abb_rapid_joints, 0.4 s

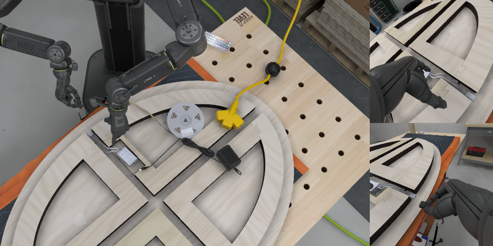R joints 66 47 -86 125 -152 72 -41, 499 -77 96, 24 61 -75, 79 -57 -21, 0, tips 13 31 104, 14 48 105, 5 38 53, -9 36 47, -18 35 43. L joints 96 26 -107 85 73 -61 98, 612 59 125, -10 -35 -93, -89 -39 25, 52, tips 12 4 104, 13 -84 106, 6 -37 62, -9 -34 56, -18 -33 50. Torso joints 813. Camera 1195 257 1643, -39 4 -92, -5 100 6
T_ROB_R: MoveAbsJ [66.4,47.0,-86.2,125.4,-152.4,72.4,-41.3], vmax, fine, tool0;
T_ROB_R: g_MoveTo 0.0;
T_ROB_R: Set_thumb [12.9,30.7,104.0];
T_ROB_R: Set_index [13.6,47.8,104.9];
T_ROB_R: Set_middle [5.4,37.8,52.8];
T_ROB_R: Set_ring [-8.9,35.8,46.8];
T_ROB_R: Set_little [-18.4,34.8,42.5];
T_ROB_L: MoveAbsJ [96.3,25.5,-106.9,84.8,72.8,-61.4,97.7], vmax, fine, tool0;
T_ROB_L: g_MoveTo 51.9;
T_ROB_L: Set_thumb [12.4,4.4,104.4];
T_ROB_L: Set_index [12.7,-83.5,105.6];
T_ROB_L: Set_middle [5.5,-36.7,62.0];
T_ROB_L: Set_ring [-8.7,-33.8,55.8];
T_ROB_L: Set_little [-18.1,-32.8,50.3];
Set_torso [812.7];

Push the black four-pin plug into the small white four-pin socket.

T_ROB_R: MoveAbsJ [66.5,47.1,-86.2,125.5,-152.3,72.5,-41.4], vmax, fine, tool0;
T_ROB_R: g_MoveTo 0.2;
T_ROB_R: Set_thumb [15.6,46.9,97.9];
T_ROB_R: Set_index [15.8,32.1,98.1];
T_ROB_R: Set_middle [5.3,37.7,52.7];
T_ROB_R: Set_ring [-8.6,35.6,47.0];
T_ROB_R: Set_little [-17.8,34.0,43.2];
T_ROB_L: MoveAbsJ [101.1,13.7,-115.5,74.4,75.5,-75.1,106.3], vmax, fine, tool0;
T_ROB_L: g_MoveTo 51.5;
T_ROB_L: Set_thumb [12.5,3.6,104.4];
T_ROB_L: Set_index [12.7,-82.7,105.6];
T_ROB_L: Set_middle [5.5,-36.7,62.1];
T_ROB_L: Set_little [-17.9,-32.8,50.5];
